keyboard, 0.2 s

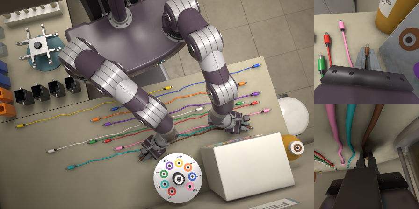R -58 1325 -43, -50 74 -45, 68 1 -73, 14. L 419 1324 95, 77 63 -13, -17 0 -99, 14. Base. Camera 1343, 0 99 15, 100 0 0

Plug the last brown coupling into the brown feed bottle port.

R> x14 L> x14
